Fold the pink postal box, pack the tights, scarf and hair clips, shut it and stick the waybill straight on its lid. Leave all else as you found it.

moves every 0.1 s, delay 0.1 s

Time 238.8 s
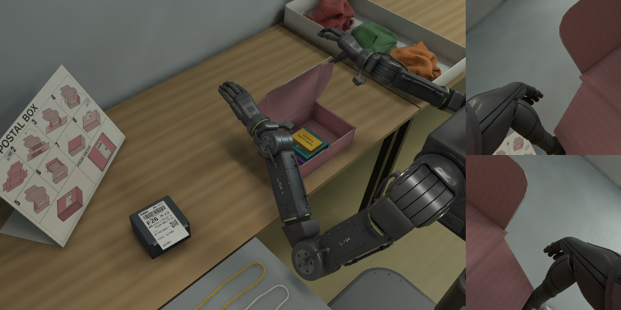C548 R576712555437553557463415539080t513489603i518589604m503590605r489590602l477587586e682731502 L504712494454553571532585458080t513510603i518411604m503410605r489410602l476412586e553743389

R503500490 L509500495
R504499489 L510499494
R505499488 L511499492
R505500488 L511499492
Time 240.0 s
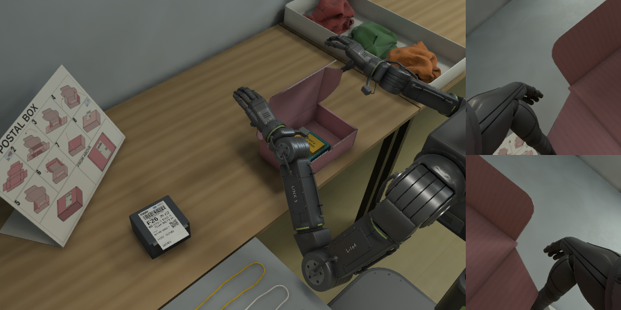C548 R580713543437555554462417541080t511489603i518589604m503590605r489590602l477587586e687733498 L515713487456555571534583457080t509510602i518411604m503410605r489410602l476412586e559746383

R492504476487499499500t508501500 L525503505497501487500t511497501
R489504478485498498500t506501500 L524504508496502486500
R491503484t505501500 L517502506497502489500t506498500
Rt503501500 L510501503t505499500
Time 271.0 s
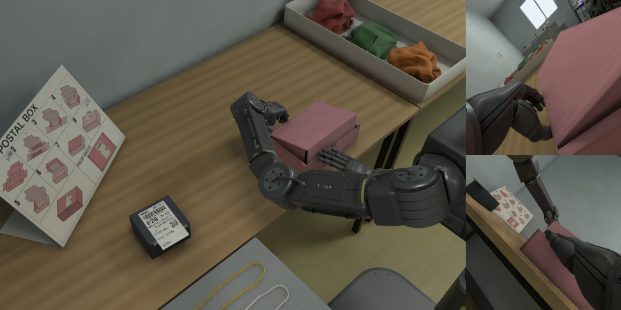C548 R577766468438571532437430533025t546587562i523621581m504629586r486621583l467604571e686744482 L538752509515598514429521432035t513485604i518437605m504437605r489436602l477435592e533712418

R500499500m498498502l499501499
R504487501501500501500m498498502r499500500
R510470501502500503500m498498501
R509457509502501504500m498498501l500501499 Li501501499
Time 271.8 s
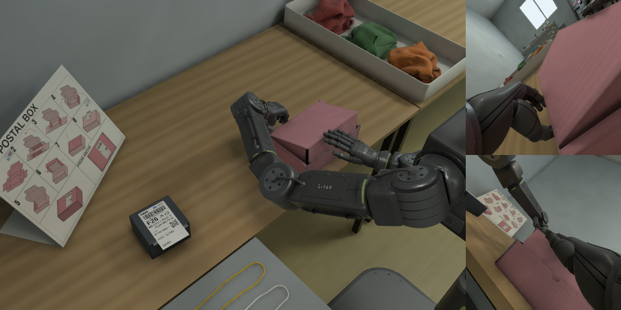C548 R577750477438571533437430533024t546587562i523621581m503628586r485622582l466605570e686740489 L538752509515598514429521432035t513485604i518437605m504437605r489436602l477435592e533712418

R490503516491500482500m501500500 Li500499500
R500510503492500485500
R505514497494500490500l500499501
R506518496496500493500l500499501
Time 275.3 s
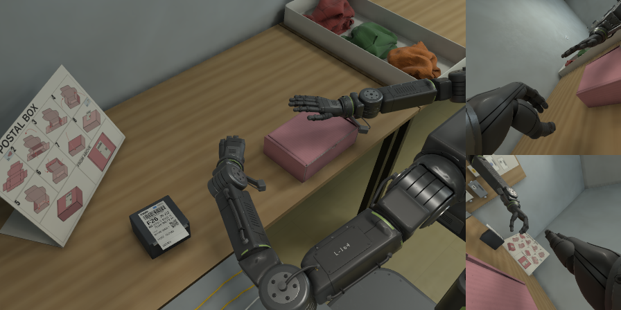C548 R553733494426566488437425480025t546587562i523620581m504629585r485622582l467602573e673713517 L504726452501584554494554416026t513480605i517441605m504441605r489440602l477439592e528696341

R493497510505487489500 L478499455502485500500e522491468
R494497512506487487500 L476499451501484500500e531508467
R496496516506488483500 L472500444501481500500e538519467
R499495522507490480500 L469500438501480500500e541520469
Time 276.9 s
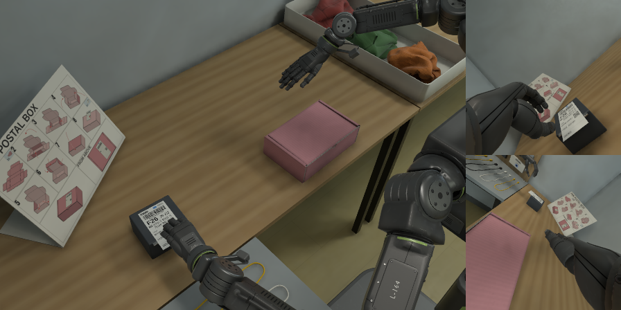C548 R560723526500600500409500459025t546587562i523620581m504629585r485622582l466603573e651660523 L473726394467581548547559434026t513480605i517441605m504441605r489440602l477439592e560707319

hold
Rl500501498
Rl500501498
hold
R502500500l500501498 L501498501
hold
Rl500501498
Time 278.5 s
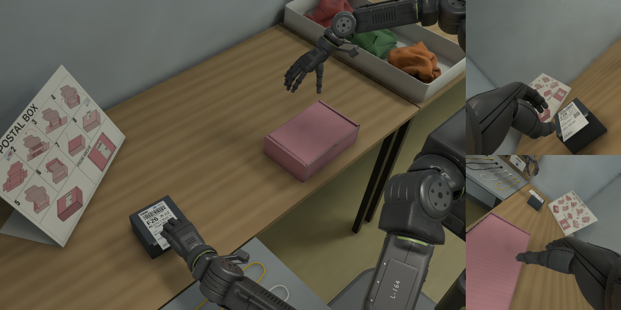C548 R561723526500600500409500459073t537510605i518593603m503598604r489598599l474593582e651660523 L472726394466581548547559434026t513480605i517441605m504441605r489440602l477439592e560707319

Rt480479498l503495503
hold
Rt494496499 Lt500501500i500499501
Rl501499501 Lt500506501i500493502m500506496r500503499l500501500
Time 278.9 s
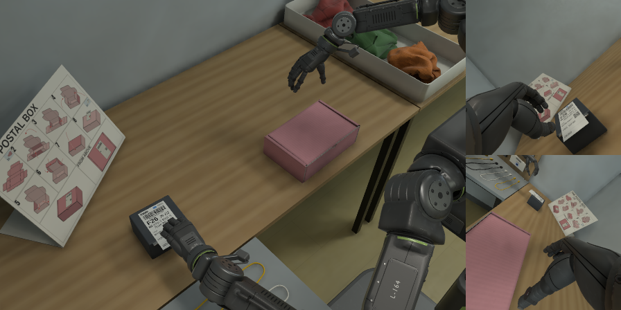C548 R561723526500600500409500459080t517490604i518589604m503590605r490591602l476588585e651660523 L472726394466581548547559434026t513480605i517441605m504441605r489440602l477439592e560707319

Rt496500500 Lt500516502i498482502m500518484r501514491l502509497
Rt498500500 Lt500525500i496477500m501520471r502525474l504522487
Rl500501500 Lt500524498i496478497m502515467r502521463l506528469
Lm501505475r501510465l504518463
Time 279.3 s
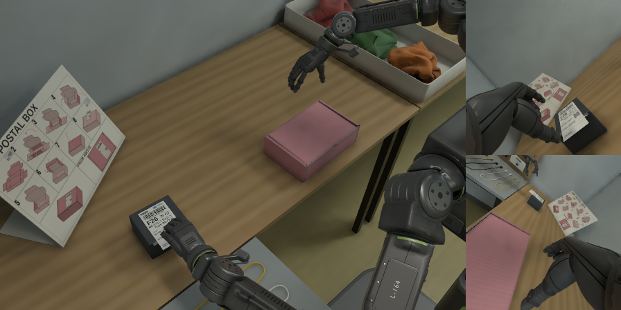C548 R561723526500600500409500459080t513490603i518589604m503590605r490590602l477587586e651660523 L472726394466581548547559434051t513503605i514417606m505463576r491465576l481462577e560707319

Lm500502489r501502482l501506476
Lt500503499m500500495r500500495l499499489
Lm500500497r500500498l500499497
L502504499502500502500t500492501i499504501r500499497l500499497
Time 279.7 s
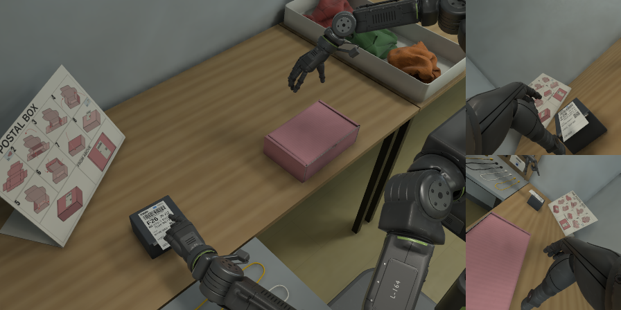C548 R561723526500600500409500459080t513490603i518589604m503590605r490590602l477587586e651660523 L472726394466581548547559434060t513510603i513411604m505464563r492467558l482467552e560707319

L503516499508500506500t500486501i499510501
L503529499514500510500t500485501i500511501r500500499
L504538501518500513500t500488500i500512500
L504542503520500514500t500488500i500512500
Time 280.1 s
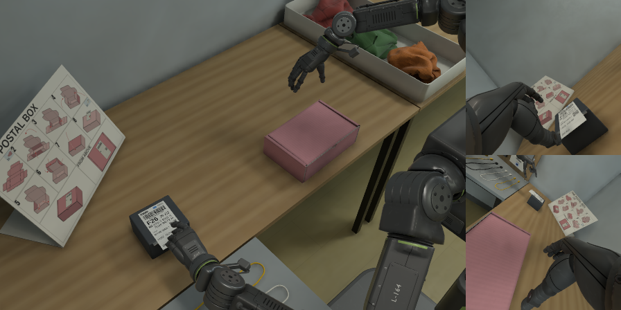C548 R561723526500600500409500459080t513490603i518589604m503590605r490590602l477587586e651660523 L473733393460572557542570442038t513495605i513424605m505464562r492466556l482467550e567722326

L504543505521500515500t500487500i500512500
L504540506519500513500t500489500i500512500
L503532506512500509500t500499500i500503500
L501523506506500505500t501489498i501512498m500500498r500500498l500500499e501514525
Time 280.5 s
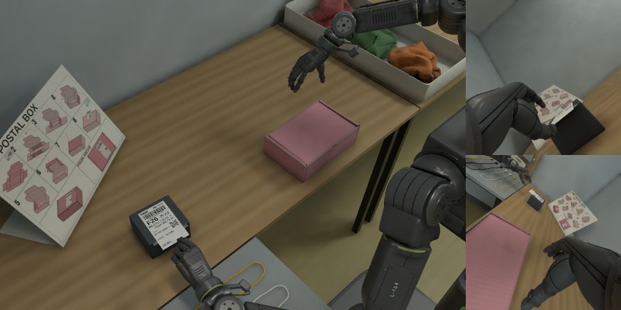C548 R561724526500600500409500459080t513490603i518589604m503590605r490590602l477587586e651660523 L473746395451552570530585458019t513482605i513437605m505464562r492466556l482467550e573741346

R502499500 Lt500499500i500504500m500499500r500500499l501500500
Lt500494499i500507499
Lt501485496i502516496m500500499r500500498l500500499
Lt500502500i500499500m500500501r500500501l500500501
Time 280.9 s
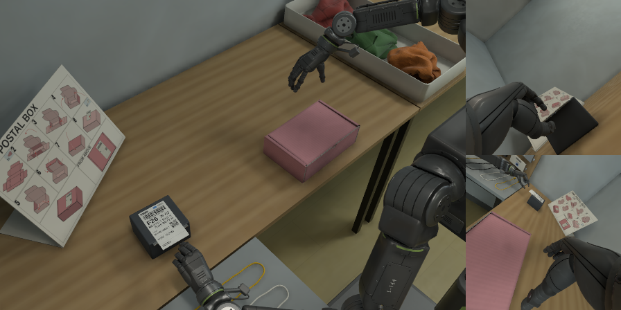C548 R561723526500600500409500459080t513490603i518589604m503590605r490590602l477587586e651660523 L473749396450550571529587459006t513474603i513447604m505463561r492466554l482467549e573742349

Ll500500501
hold
L496499506i499496501
L491499514
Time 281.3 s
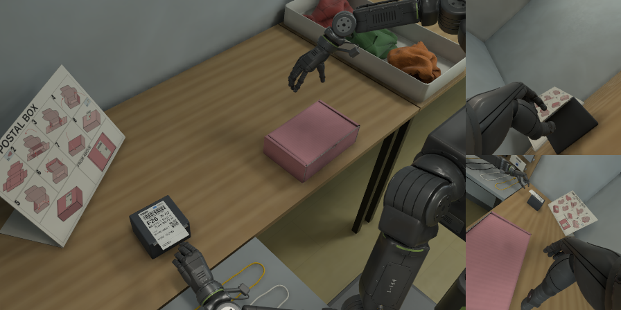C548 R561723526500600500409500459080t513490603i518589604m503590605r490590602l477587586e651660523 L472749397450550571529587459015t513480604i513442605m505463562r492466556l482467550e572742349

L486499520
L485499523
L488499518
hold
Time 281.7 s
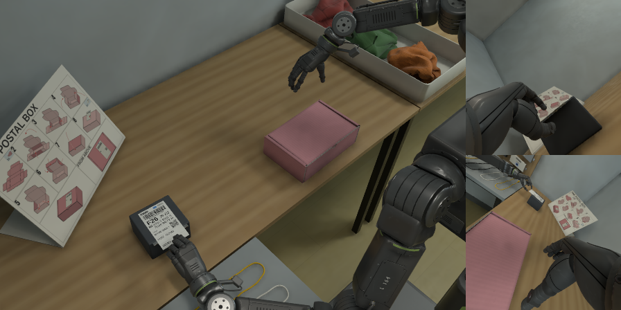C548 R561724526500600500409500459080t513490603i518589604m503590605r490590602l477587586e651660523 L468749403450550571529587459016t513481604i513441605m505463562r492466556l482467550e567743353

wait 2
L501499500
hold
Lt500496500i500505500
hold
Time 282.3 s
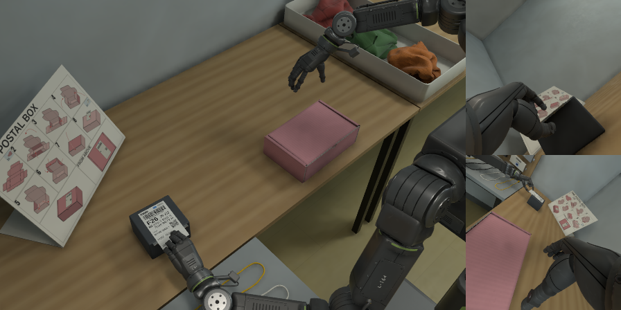C548 R561723526500600500409500459080t513490603i518589604m503590605r490590602l477587586e651660523 L467749404450550571529587459016t513480604i513441605m505463562r492466556l482467550e566743354

Lt500496500i500506500
Lt500496500i501506500
Li501506500
Lt500497500i501506500
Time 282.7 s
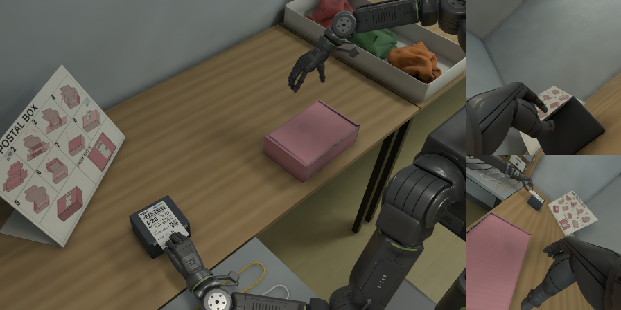C548 R561723526500600500409500459080t513490603i518589604m503590605r490590602l477587586e651660523 L467749404450550571529587459007t513475604i513449606m505463562r492466556l482467550e566743354

Lt499497500i500506500
Lt499496500i500506499
Lt500496500i501505499
Lt500496500i500501500
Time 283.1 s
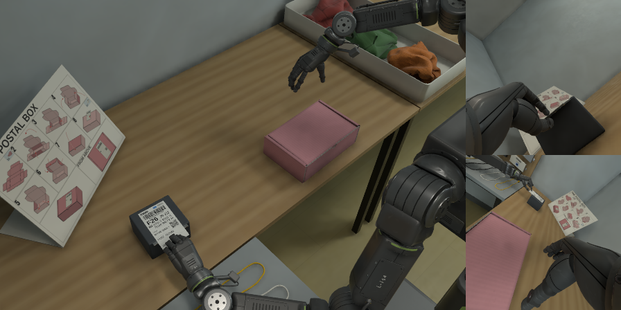C548 R561723526500600500409500459080t513490603i518589604m503590605r490590602l477587586e651660523 L467749404450550571529587459000t512472604i514455606m505463562r492466556l482467550e566743354

Lt500496500
Lt500496500
Lt500495500
Lt500495500
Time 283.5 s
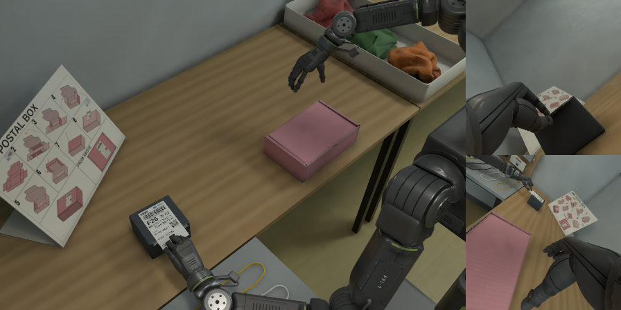C548 R561723526500600500409500459080t513490603i518589604m503590605r490590602l477587586e651660523 L467749404450550571529587459000t513469605i514454606m505463562r492466556l482467550e567743354

Lt500497499i501505498
Lt501493497i502510496m500500498r500500498l500500498
Lt501493497i502511496m500500497
Lt501492497i501509497r500500497
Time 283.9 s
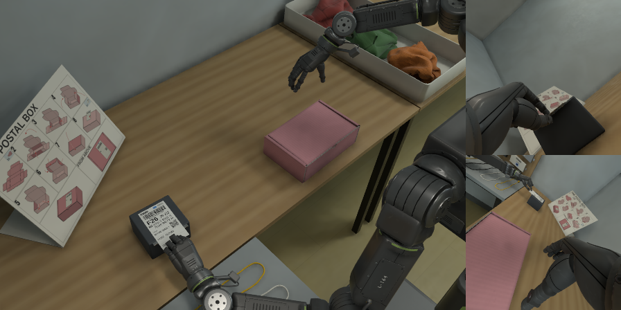C548 R561723526500600500409500459080t513490603i518589604m503590605r490590602l477587586e651660523 L467749404450550571529587459000t513468605i514456605m505463561r492466555l482467549e566743354

Lm500500497l501500498
Lr500500498
Lm500500497r500500498l501500498
Lr500500498l500500498
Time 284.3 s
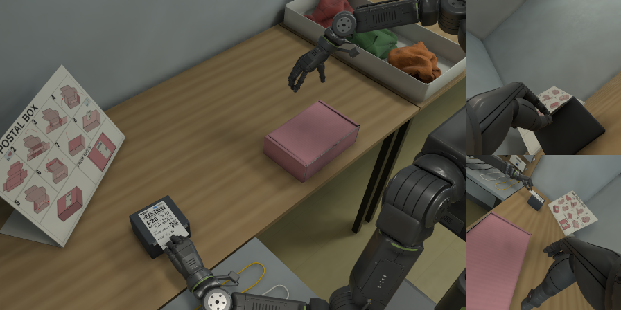C548 R561723526500600500409500459080t513490603i518589604m503590605r490590602l477587586e651660523 L467749404450550571529587459000t513467604i514456605m505463558r492466552l483467547e566743354

Lm500500497r500500498
L501495500
L502489500r500499498l500499499
L501483501
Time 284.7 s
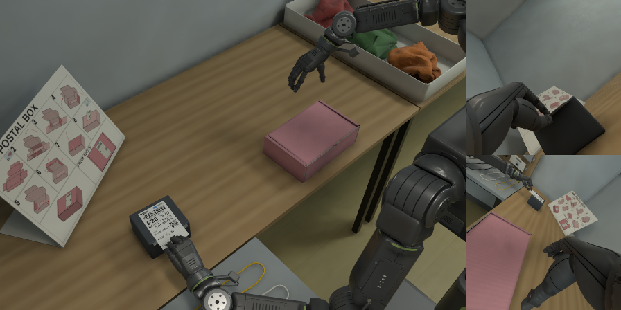C548 R561723526500600500409500459080t513490603i518589604m503590605r490590602l477587586e651660523 L467748404450550571529587459000t513467604i514457605m505463555r492467550l482467545e566742353

L500480501
L499476502e496493489
L499472504e494492488
L497468506e491490487
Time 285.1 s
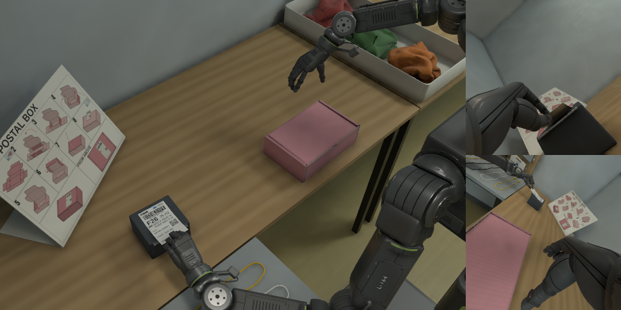C548 R561723526500600500409500459080t513490603i518589604m503590605r490590602l477587586e651660523 L466742405450550570529586459000t513466604i514457605m505463555r492466549l482466545e565741350

L496464508e488488487
L496460507e487486485
L498457504e488484482
L501459500503500502500e493490488
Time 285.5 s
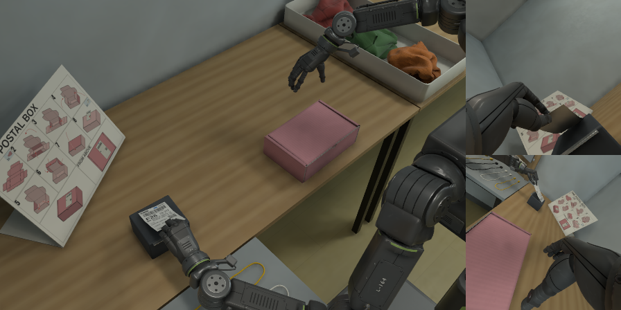C548 R561723526500600500409500459080t513490603i518589604m503590605r490590602l477587586e651660523 L465731407450550570529586459000t513466604i514457605m505463555r492466549l482466545e562736345

L503464498506500504500e497498498
L503476497506500504500e501503505
L503487498e501504506
L502494499502500502500e501502504
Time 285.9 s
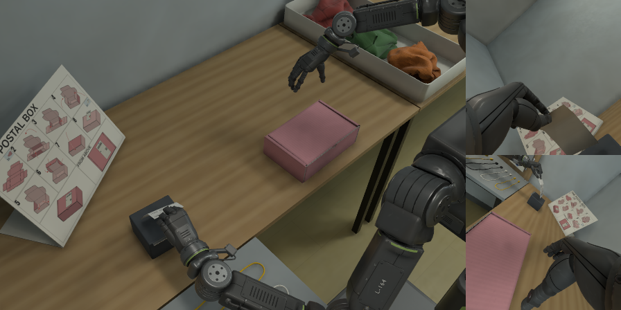C548 R561723526500600500409500459080t513490603i518589604m503590605r490590602l477587586e651660523 L465720407449545573527589463000t513466604i514457605m505463555r492466549l482466545e561736344

Le500501502
hold
hold
B499497500
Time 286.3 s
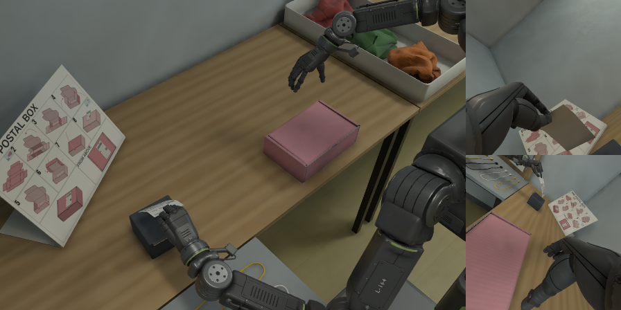C548 R561723526500600500409500459080t513490603i518589604m503590605r490590602l477587586e651660523 L465720407448544573526590464000t513466604i514457605m505463555r492466549l482466545e561736345

B497487501
B494472501
B492458502
B490450502
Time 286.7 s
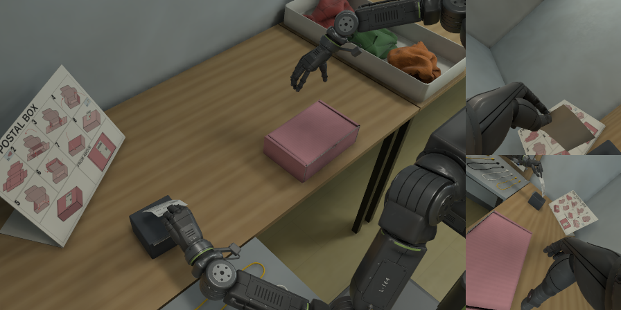C548 R567723529500600500409501458080t513490603i518589604m503590605r490590602l477587586e661660529 L471720409448544573526590465000t513466604i514457605m505463555r492466549l482466545e571736349

B490450502
B491458502
B494472502
hold
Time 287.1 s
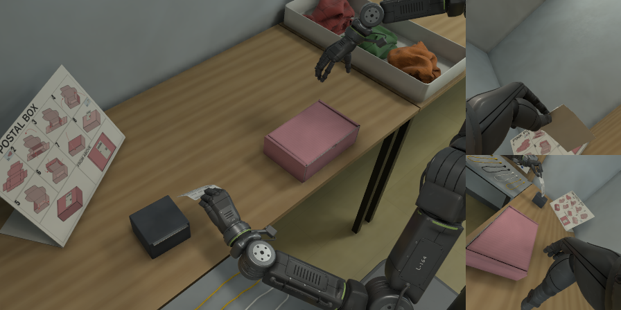C548 R585723539499600500409499458080t513490603i518589604m503590605r490590602l477587586e675660537 L491719419447544573525590464000t513466604i514457605m505463555r492466549l482466545e587736358

hold
hold
hold
hold
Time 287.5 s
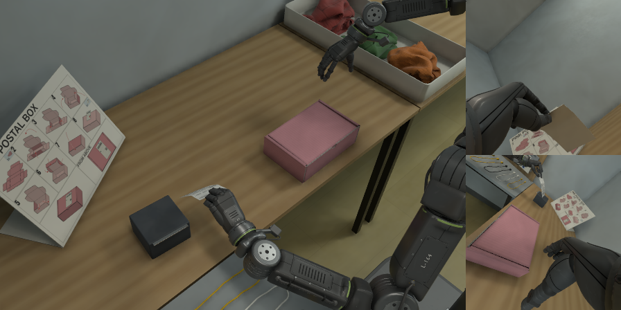C548 R584724539500600500409500458080t513490603i518589604m503590605r490590602l477587586e675660537 L490720418447544573526590465000t513466604i514457605m505463555r492466549l482466545e588736358

hold
hold
hold
hold
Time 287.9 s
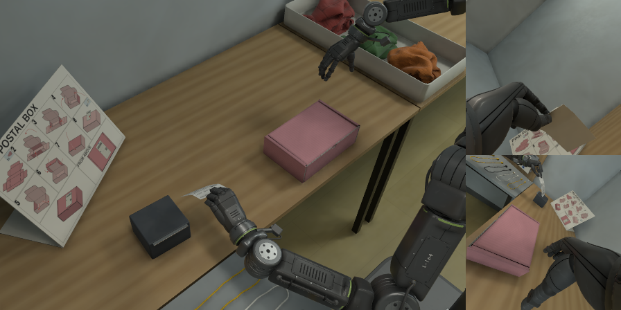C548 R585723539500600500409500458080t513490603i518589604m503590605r490590602l477587586e676660537 L491720419447544573526590464000t513466604i514457605m505463555r492466549l482466545e588736358

hold
hold
Rt500503501i500497501m500497500r500496500l500497502 L518499516501499501500
Rt500508501i500491501m500491500r500491500l500493504 L535501532502499502500
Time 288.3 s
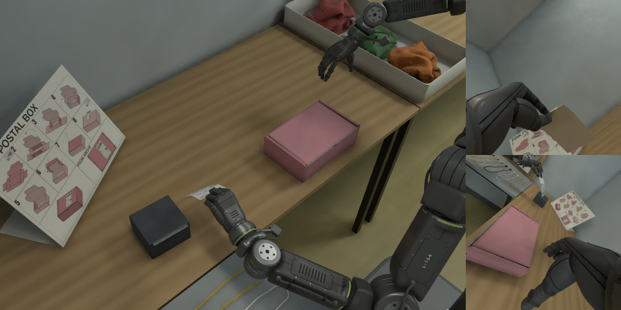C548 R585723539500600500409500458080t513490603i518589604m503590605r490590602l477587586e676660537 L491720419447544573526590465000t513466604i514457605m505463555r492466549l482466545e588736358

Rt500511501i500488501m500489500r500489500l500490505 L548501545502498502500e530513503
Rt500513500i500489500m500489500r500489500l500490504 L553501550503498502500e530512503
Rt500511500i500490500m500489500r500489500l500489502 L555500551503498502500t502493498i501507498r499499499l500500499e528510503
Rt500511500i500490500m500488500r500489500l500489500 L555501551503499503500e524509504
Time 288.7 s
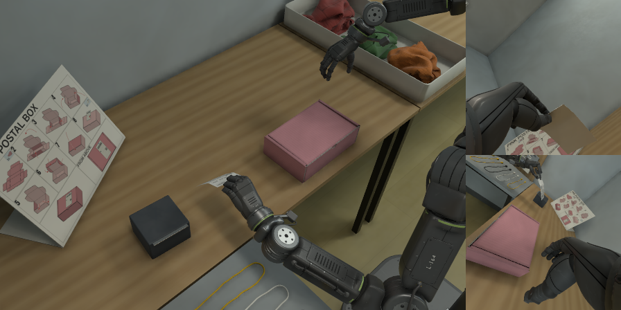C548 R585723539500600500409500458060t513503605i518575606m503577605r490577602l477575592e675660537 L505720433445541572525591467000t513466604i514457605m505463555r492466549l482466545e598740359

Rt500506500i500490500m500488500r500489500l500495499 L555501550503499503500e519506503
Rt500505500i500496500m500495500r500495500l500498499 L554501550504499503500e511503501
Rt500504500i500496500m500496500r500496500l500499500 L554501551e501499498
L554502551503499502500e493498500
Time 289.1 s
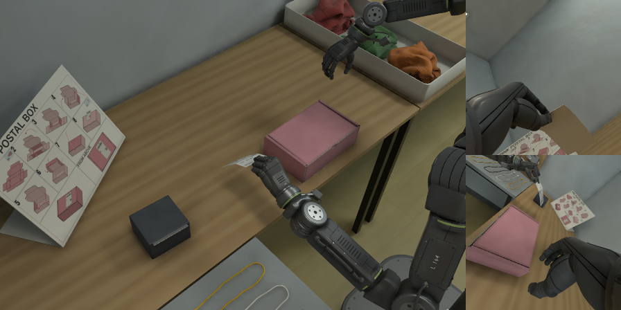C548 R585723539500600500409500458041t513512605i518565606m503565606r490566602l477566591e675660537 L522721449442537572523593471000t513466604i514458605m505463555r491465548l482466544e603741359

Rt500501500 L554502551503499502500e493503508
Rt500508499i500495499m500497499 L555502550503499503500e500510520
Rt500502500i500499500m500499500 L555501550503499503500e509517532
Ri500501500m500501500 L555501551503499502500e519520540
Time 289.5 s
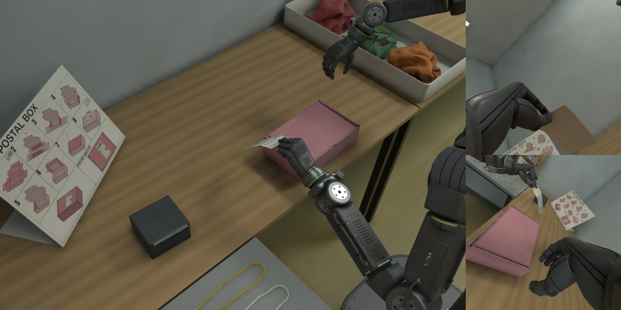C548 R585723539500600500409500458032t513517604i518561605m503562605r490564602l477565592e675660537 L539722466439533572521594474000t513466604i514458605m505463555r491465548l482466544e603744363

Rm500501500 L554501551503499502500e525520545
L554501551502499502500e525518547
L554501551502499502500e512513543
L553503551502499502500e498509540
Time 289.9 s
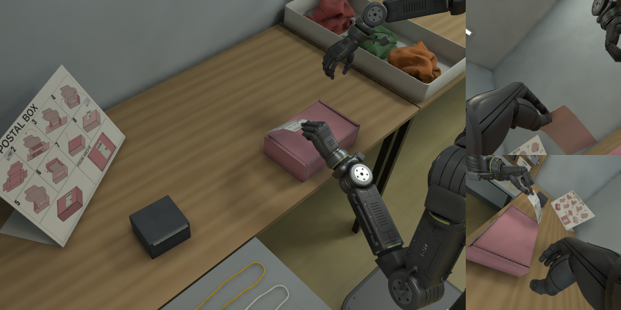C548 R585724539500600500409500458034t513516605i518563606m503563605r490564602l477565592e675660537 L556722483437530572520595478000t513466604i514458605m505463555r491465548l482466544e610750378

L549511546503500502500e485505534
L541519539502500502500e483503529
L528518525
hold
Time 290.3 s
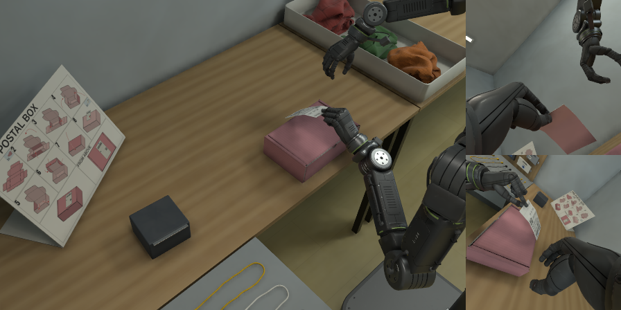C548 R585724539500600500409500458034t513516605i518563606m503563605r490564602l477565592e676660537 L571726497435526571518596481000t513466604i514458605m505463555r491465548l482466544e606751388

L506504503500501501500
hold
hold
hold
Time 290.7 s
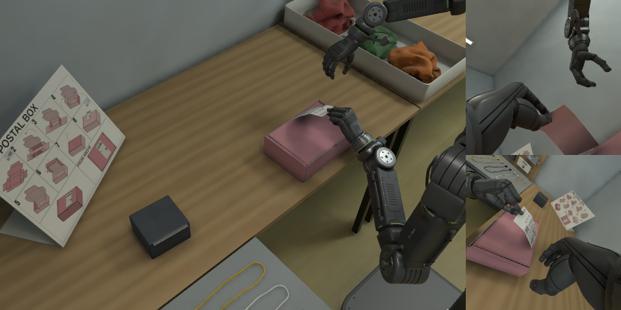C548 R585723539500600500409500458034t513516605i518563606m503563605r490564602l477565592e676660537 L573728499435526572517597481000t513466604i514458605m505463555r491465548l482466544e606751388

hold
hold
R500499498 L499500499
hold
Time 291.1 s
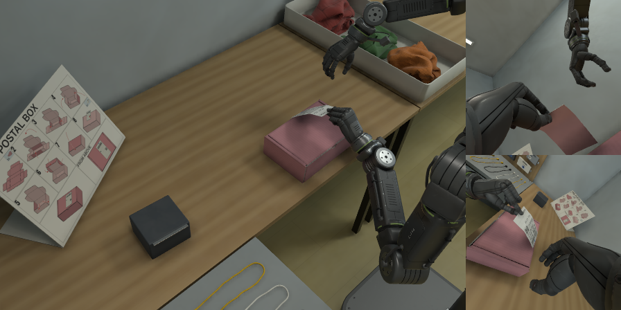C548 R585723539500600500409500458034t513516605i518563606m503563605r490564602l477565592e676660537 L573728499435526572517597480000t513466604i514458605m505463555r491465548l482466544e606751388

hold
hold
hold
R486504489500496500500 L501506498
R472508480500492500500 L502513497
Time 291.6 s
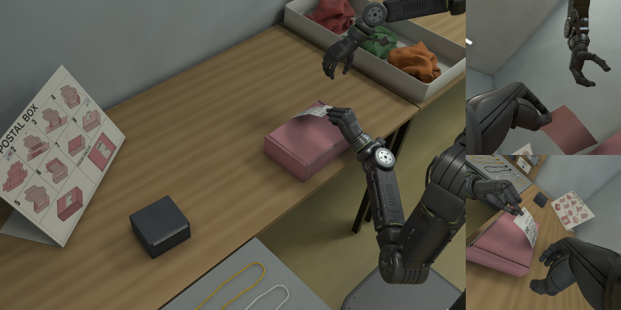C548 R585723539500600500409500458034t513516605i518563606m503563605r490564602l477565592e675661537 L573728499435526572517597480000t513466604i514458605m505463555r491465548l482466544e605751388

R460513472500489500500 L503518494
R455514469500488500500e451518481 L505520492
R455514467500488500500 L507520490
R458513469501488501500 L508518490
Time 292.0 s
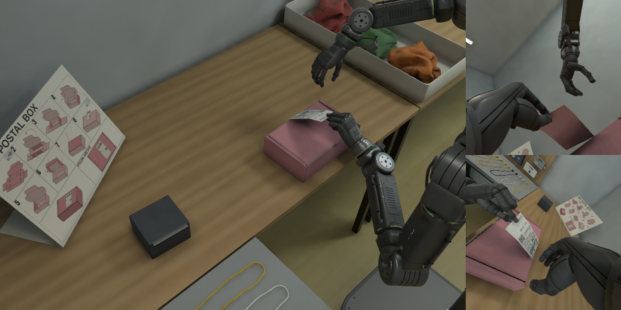C548 R573728531501600499415500447034t513516605i518563606m503563605r490564602l477565592e660667532 L574734498435526572517597481000t513466604i514458605m505463555r491465548l482466544e605751386

R470509477 L506513493
R484505486 L504507496
hold
R500500498
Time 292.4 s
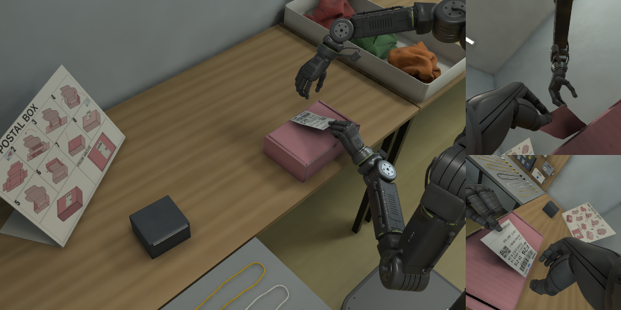C548 R563731524500600500420500440034t513516605i518563606m503563605r490564602l477565592e651670527 L576738496436526572517597481000t513466604i514458605m505463555r491465548l482466544e605751384

hold
hold
L502504497
R500501497 L503508495
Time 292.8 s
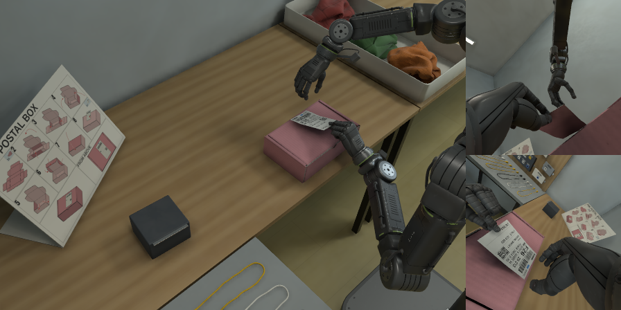C548 R563731524500600500420500440034t513516605i518563606m503563605r490564602l477565592e651670527 L576738496436526572517597480000t513466604i514458605m505463555r491465548l482466544e605751384

R500511484 L504511494499500499500
R500522469 L503510495497500497500
R501532461 L503510495
R501536463 L504509496497500497500
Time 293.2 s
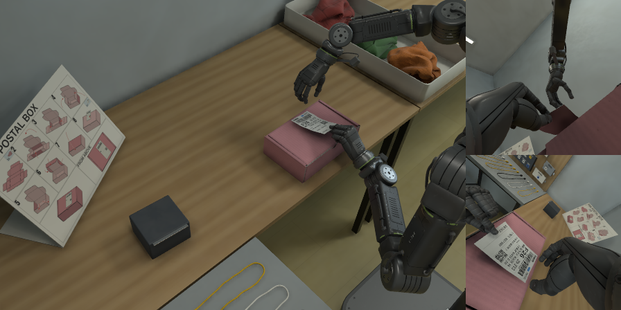C548 R563735518500600500420500440034t513516605i518563606m503563605r490564602l477565592e651672527 L577742494436528572518596479000t513466604i514458605m505463555r491465548l482466544e606750382

R501530474 L504507497
R501523486
R501515495 L501501499
R501512498
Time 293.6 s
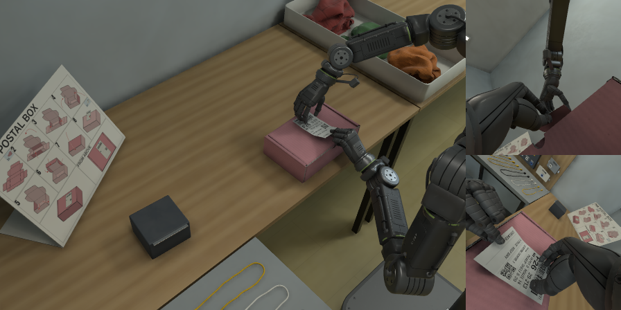C548 R563745511500600500420500440034t513516605i518563606m503563605r490564602l477565592e649676526 L577744493437531571520595477000t513466604i514458605m505463555r491465548l482466544e607750381

R501511499
R501509499
R501508500
hold
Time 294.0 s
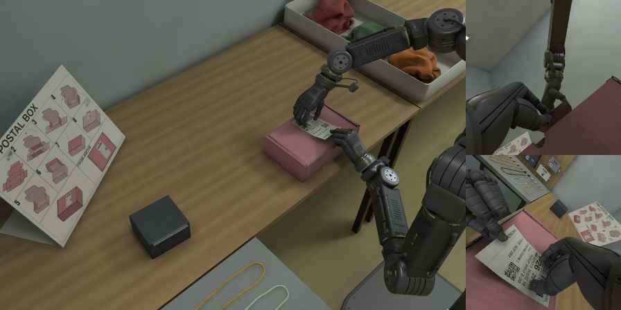C548 R563747510499600500420500440034t513516605i518563605m503563605r490564602l477565592e649677526 L578744493437531571520595477000t513466604i514458605m505463555r491465548l482466544e607750381

Rm500501501
Ri500501500
hold
Rm500502501
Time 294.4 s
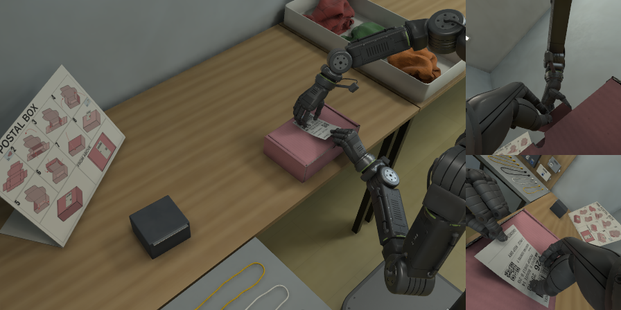C548 R562747510499600500420500440034t513515604i518563605m503562605r490564602l477565592e649678526 L578744493437531571520595477000t513466604i514458605m505463555r491465548l482466544e606750381

R502508500
hold
Ri499502500
Rm500502501
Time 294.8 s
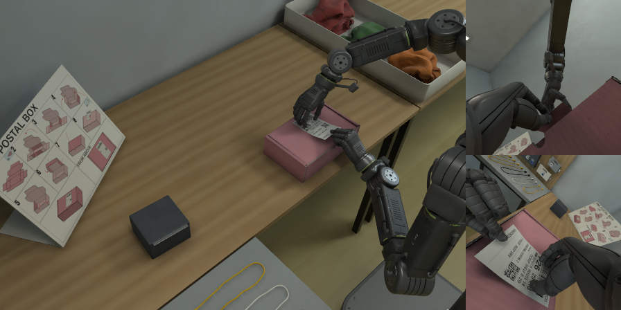C548 R563747510499600501420500440034t513516604i518563605m503563605r490564602l477565592e649678526 L578744493437531571520595477000t513466604i514458605m505463555r491465548l482466544e606750381

Rm500503501
hold
Rt500499500 L501500501
Ri500501501m500503502
hold
